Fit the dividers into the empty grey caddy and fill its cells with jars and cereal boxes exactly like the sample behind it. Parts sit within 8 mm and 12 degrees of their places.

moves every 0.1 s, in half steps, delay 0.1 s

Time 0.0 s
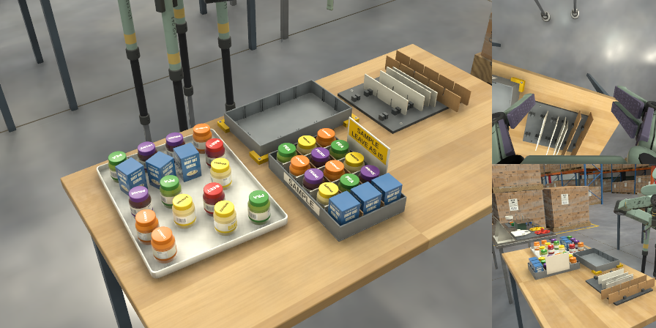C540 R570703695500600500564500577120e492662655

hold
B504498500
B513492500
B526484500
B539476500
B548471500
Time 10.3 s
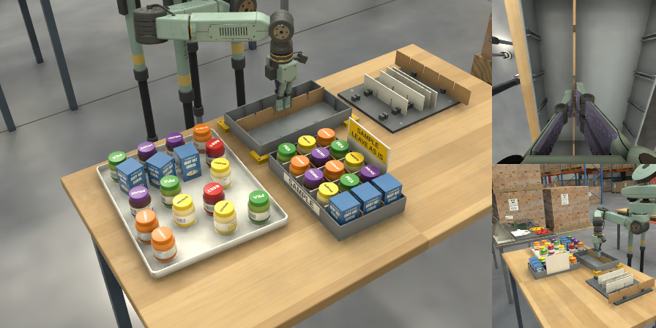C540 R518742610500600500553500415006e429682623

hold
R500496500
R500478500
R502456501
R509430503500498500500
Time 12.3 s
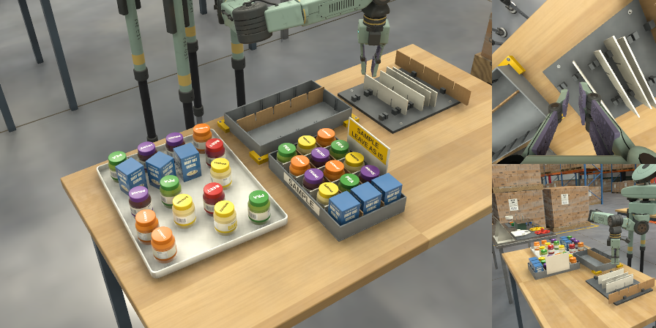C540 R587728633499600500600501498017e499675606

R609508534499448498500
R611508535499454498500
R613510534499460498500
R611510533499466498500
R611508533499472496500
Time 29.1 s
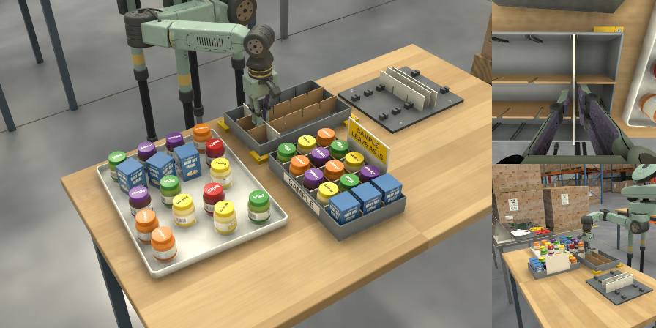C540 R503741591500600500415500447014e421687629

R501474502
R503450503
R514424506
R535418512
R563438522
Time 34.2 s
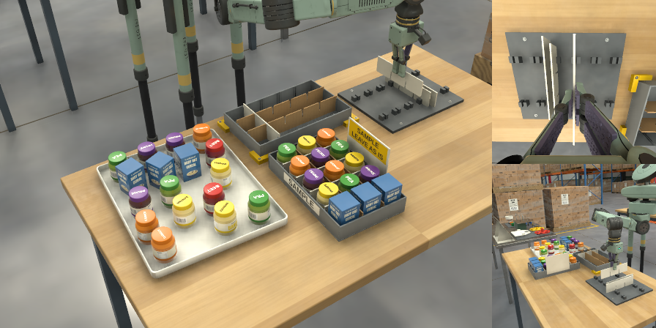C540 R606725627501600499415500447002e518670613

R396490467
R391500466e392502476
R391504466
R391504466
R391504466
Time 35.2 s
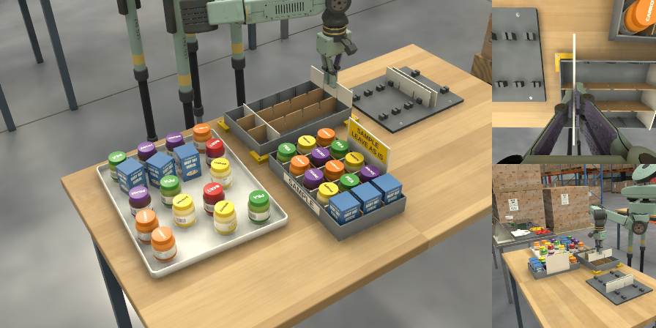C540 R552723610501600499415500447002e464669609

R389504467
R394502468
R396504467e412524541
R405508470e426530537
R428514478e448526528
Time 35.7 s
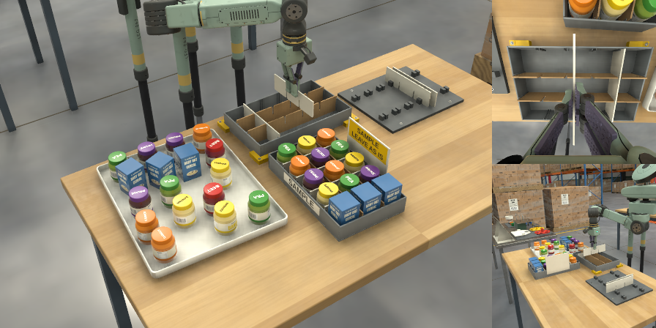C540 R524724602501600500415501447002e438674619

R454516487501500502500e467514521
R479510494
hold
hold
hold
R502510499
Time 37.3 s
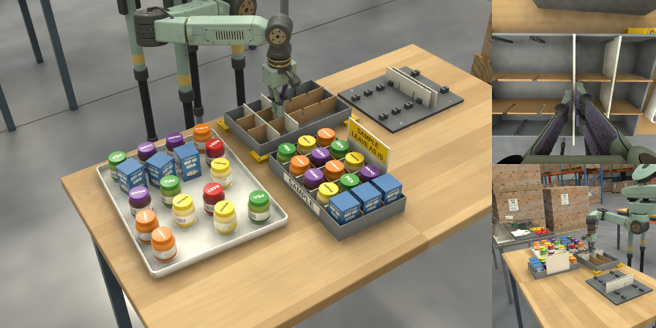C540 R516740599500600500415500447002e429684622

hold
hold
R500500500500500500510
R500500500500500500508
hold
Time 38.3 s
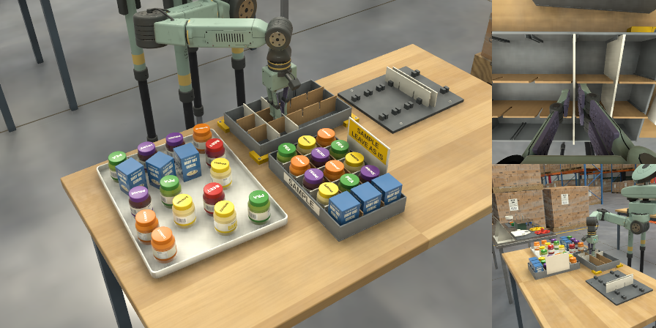C540 R516740599500600500415500447014e429684622

R526420509
R555436517
R581464525500500500495
R600488532
R607502534
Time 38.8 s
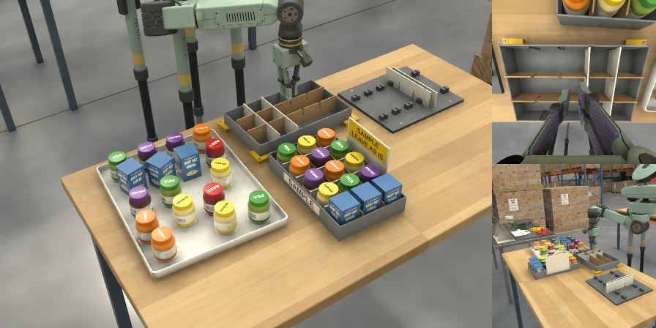C540 R526725603500600499415500447013e438674619

R607508534
R607508534e602494463
R607508534
R609510536
R604508533
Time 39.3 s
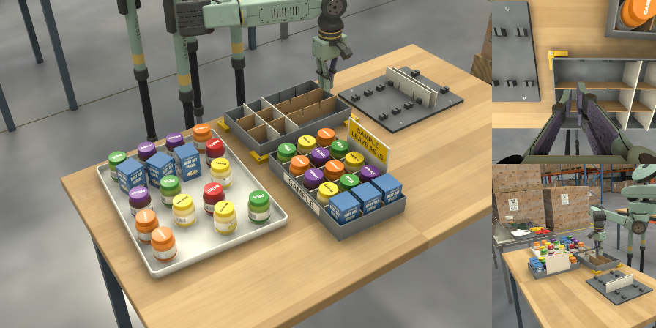C540 R551726611500600500415499447008e464671609

R607508534
R607508534
R609508536
R609508534501502498500
R607508534
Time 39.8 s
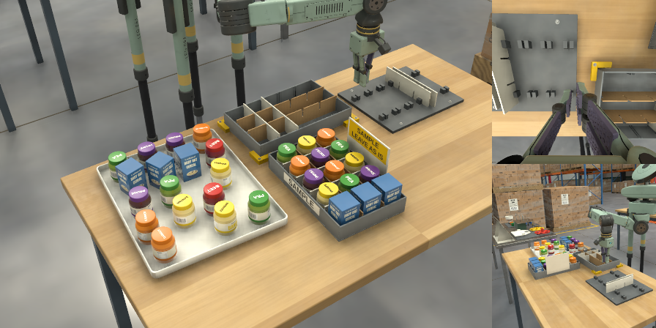C540 R581728620500600500415499447008e492670607

R607508534
R609508534
R604508533
R602508532
R581508525
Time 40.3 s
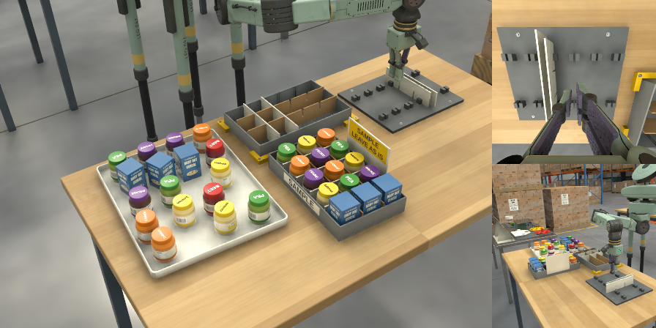C540 R608730630500600501415500448008e520672613

R558506518
R529502506
R511500501
hold
hold
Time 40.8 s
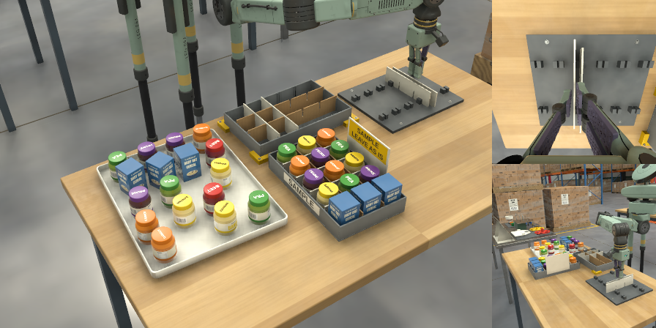C540 R621732634500600500415500448008e532674619

R502502499495500506500
R502506501491500513500
R505508503487500521500
R504508501485500526500
R504508501483500528500
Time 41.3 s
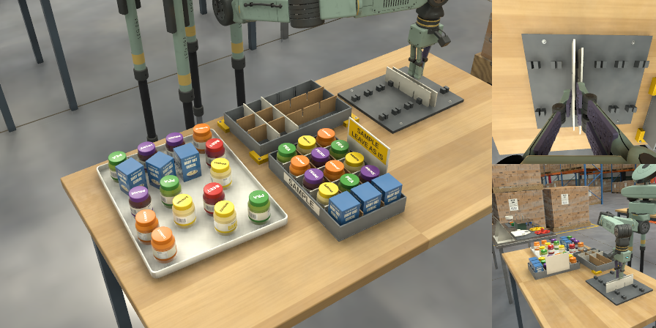C540 R622733634492600495415491448008e537674623

R502508501483500526500
R503508503486500521500
R503506503490500516500
R502508501494500508500
R502512499
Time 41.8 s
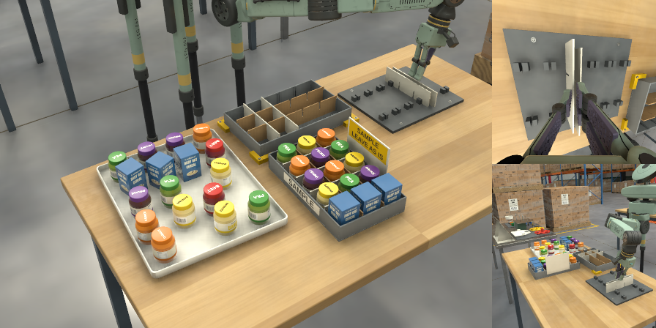C540 R623734634472595483419468451008e550676634

R500512500
R500512500
R502508501
R505506503502500499500
R505506503507500489500
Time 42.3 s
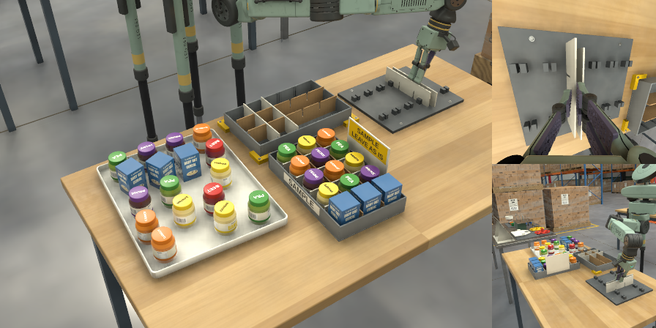C540 R623737634471594482420466451008e551677635

R500508500513500479500
R495508497517500472500
R495508497518500471500
R497508497518500471500
R497508497517500474500
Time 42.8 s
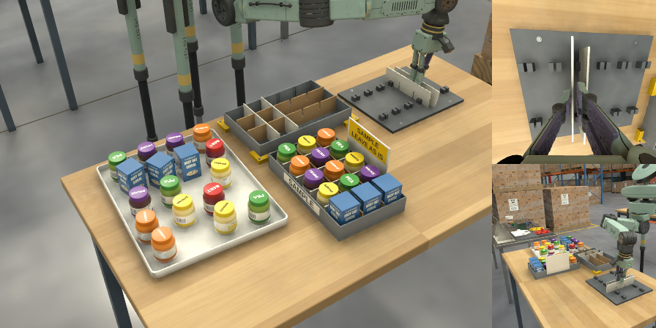C540 R623739634487599492416485448008e541677626

R498504499511500482500
hold
hold
R500502500500500500492
hold
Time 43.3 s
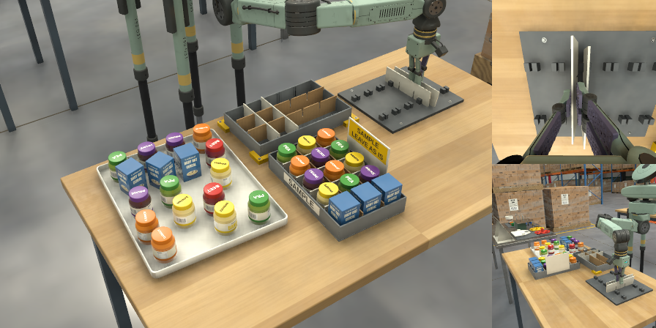C540 R623740634500600500415500448008e533678619

hold
hold
hold
hold
R500496500
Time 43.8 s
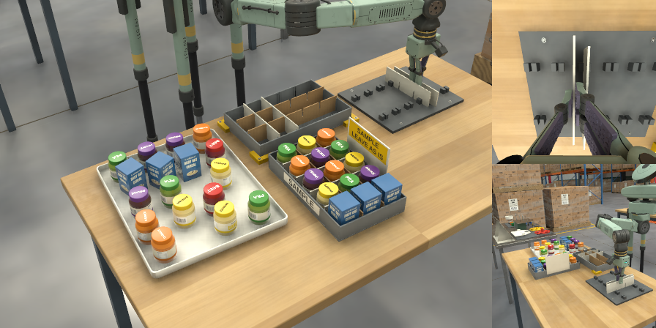C540 R623740634501600500415500448002e533678619

R501480502
R498458501
R489434497
R472420492
R445434483
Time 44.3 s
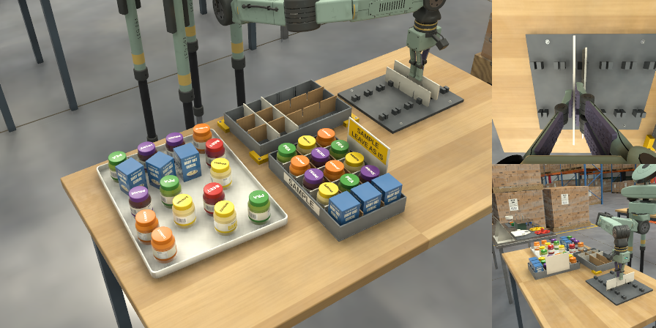C540 R622732634501600500415500448002e532674619

R418458477501500502500
R401484470e406488460
R393496470
R393504470
R390504469
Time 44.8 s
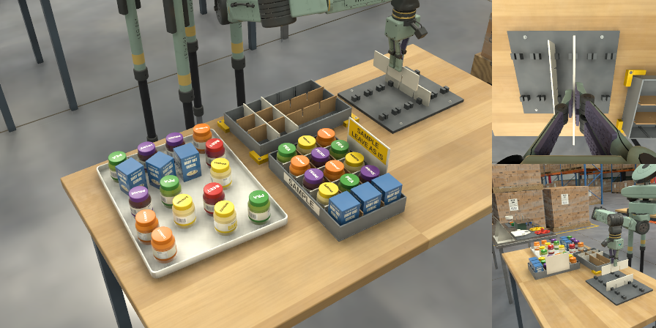C540 R602723628501600500415500448002e513668612

R392504468
R390504469
R390504469
R392504468
R392502468501498502500
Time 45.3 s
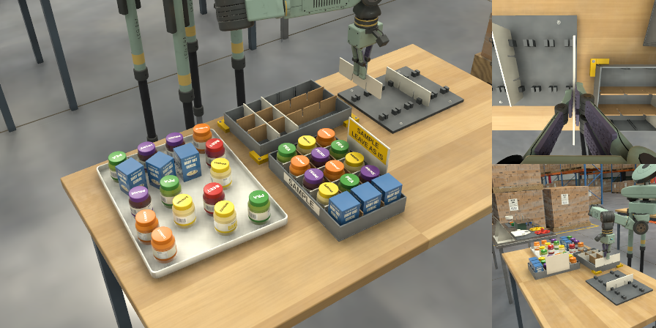C540 R574723620501600499415500448002e485667607

R390504469
R393504470e394520516
R390504469
R396504469
R401506472
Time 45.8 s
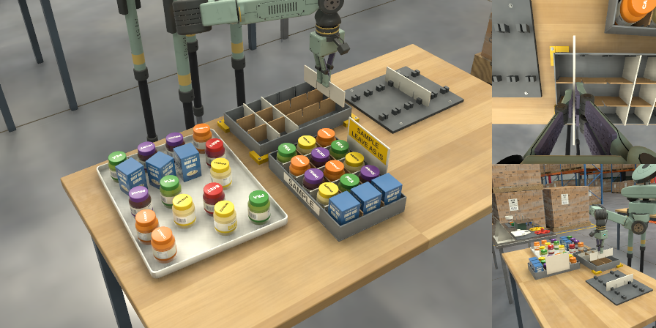C540 R547724612501600499415500447002e457671611

R422510478
R445512485
R475508493
R493504498
hold
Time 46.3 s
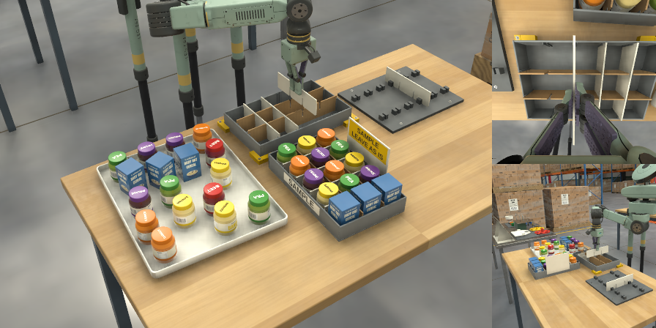C540 R529726607500600500415500447002e440675617

hold
R501510498
R501522498
R502530499
R500532500
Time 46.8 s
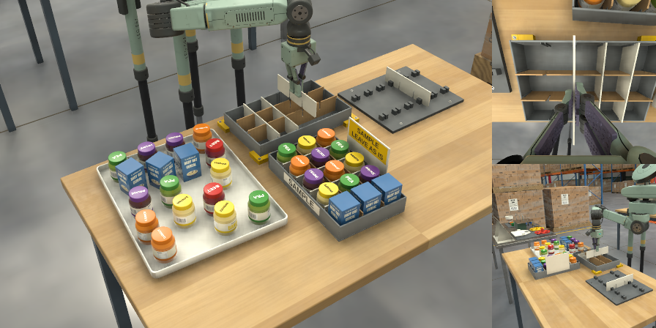C540 R529728607500600500415500447002e440675617

R500532500
R500532500
R500532500
R500532500
R500530500
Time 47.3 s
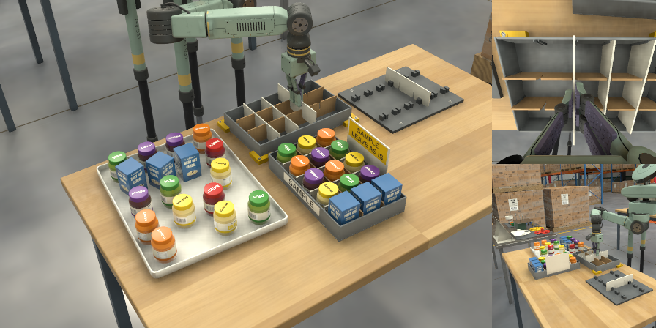C540 R530736607500600500415500447002e440679616

R500526500
R498518501
R500506500
hold
hold
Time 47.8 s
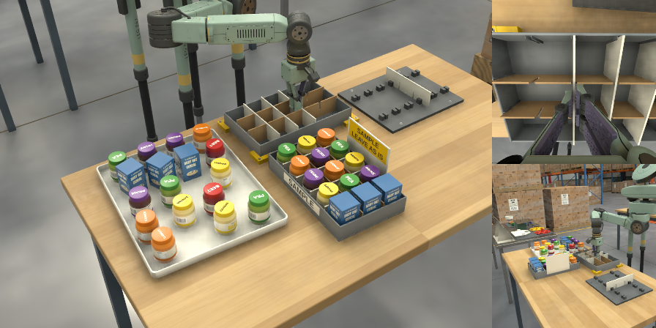C540 R530741607500600500415500447002e439681615

R500500500
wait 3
R500500500500500500510
R500500500500500500508
hold
hold
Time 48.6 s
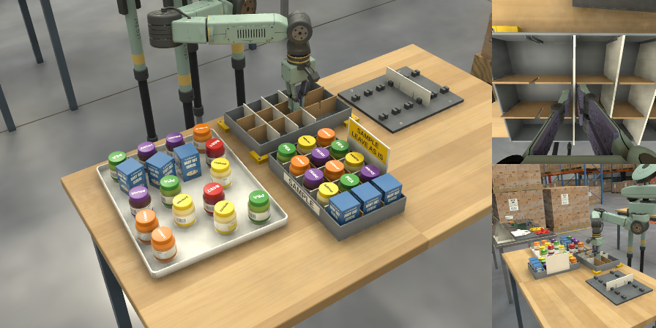C540 R530741607500600500415500447014e440681615

R500494500
R500478500
R502456499
R509430501
R525420507
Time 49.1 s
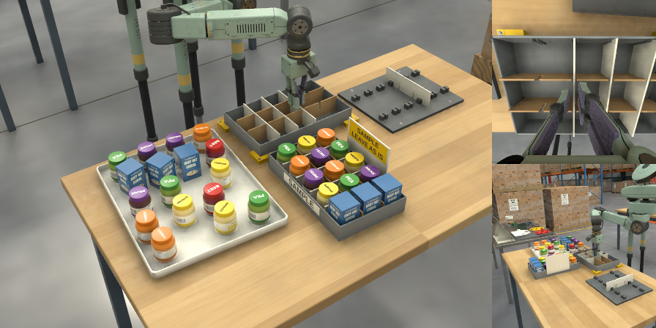C540 R530735607500600500415500447014e440679616

R551436516
R574464523500500500503
R592490528
R599504530
R602510532
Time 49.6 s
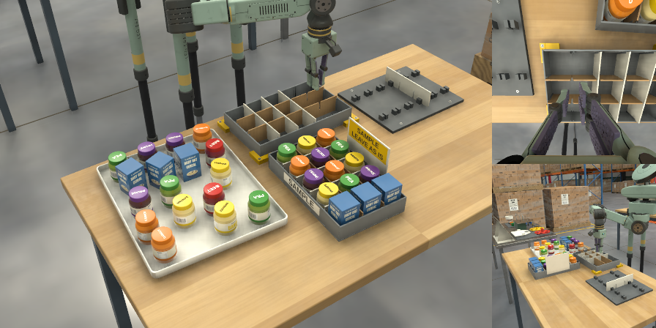C540 R546724612500600500415499447017e454670612

R604512531
R602512532
R602512532
R604510531
R601510530
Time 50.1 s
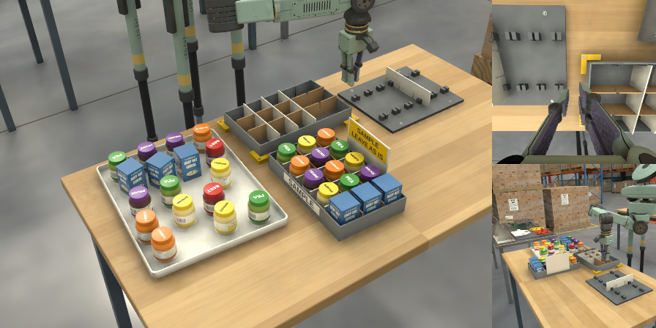C540 R572727620499600500415499447017e481668607

R602510532
R604512531e603516510
R604512531
R601512530
R599510530
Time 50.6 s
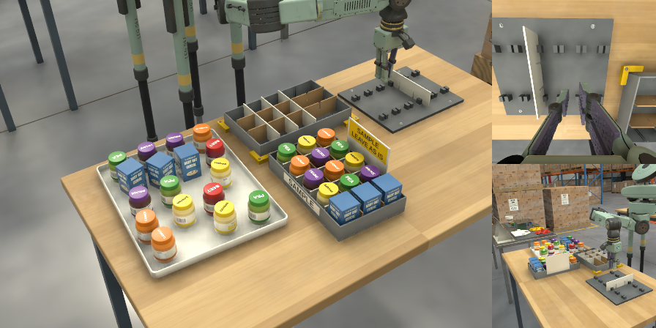C540 R599730629499600500415499447017e508670610

R590508527
R569508521
R546506513
hold
R504500501
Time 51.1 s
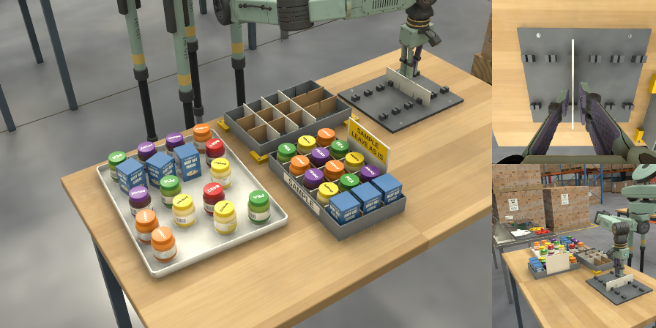C540 R617732634499600500415499447017e528673617

R499500498
hold
hold
R500516500
R498532501
R498544501
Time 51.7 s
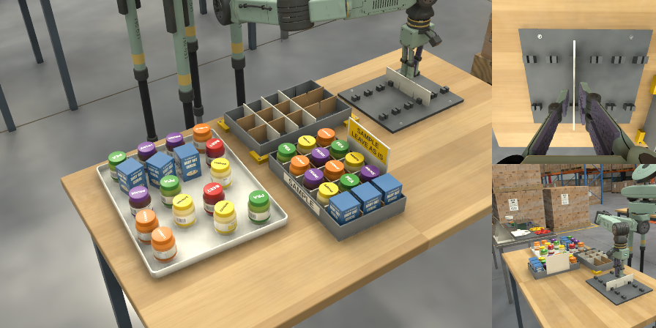C540 R617732634500600500415500447017e528674617

R500540500
R500524500
R500510500
hold
R500500500500500500483
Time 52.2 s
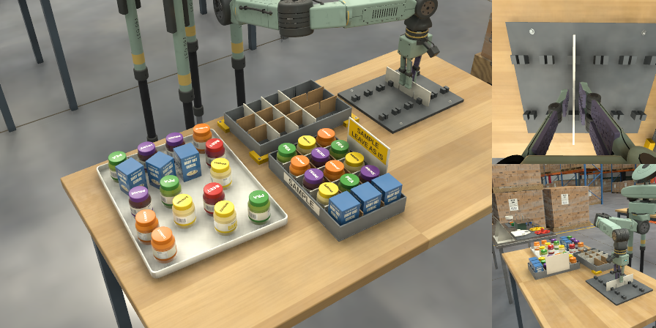C540 R617740634500600500415500447017e528677616

hold
hold
hold
hold
hold
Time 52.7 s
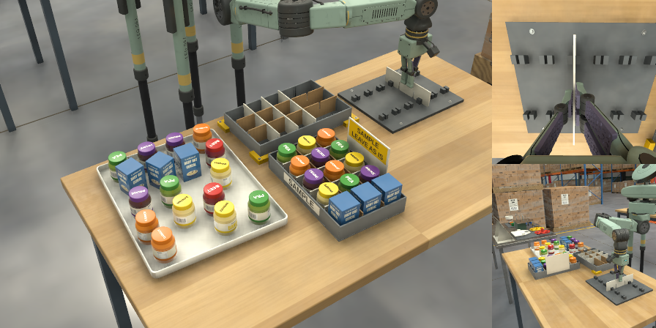C540 R617740634500600500415500447003e528677616

hold
hold
R500496500
R500478500
R498458499
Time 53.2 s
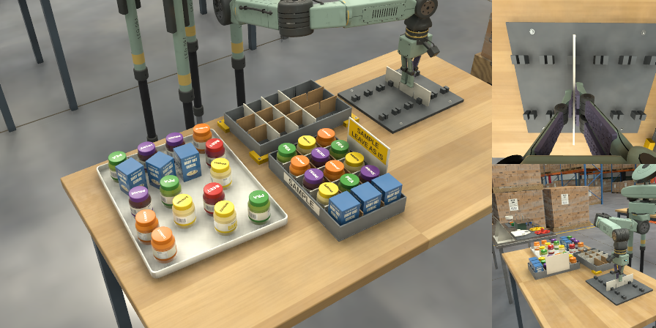C540 R617740634500600500415500447002e528677616

R482434497
R464424492
R434436483
R409462477
R394486474
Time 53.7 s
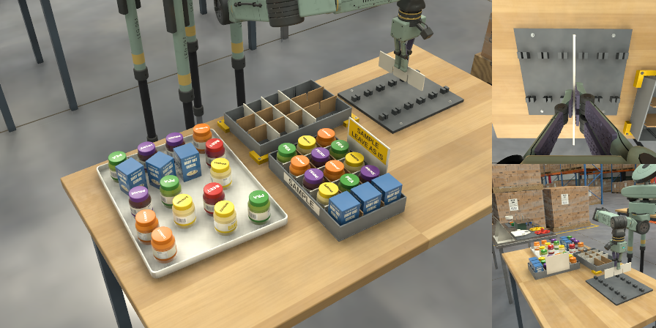C540 R607724632501600499415500447002e521669615

R389496473
R387500472
R389500471
R387502472e390508488
R385502472
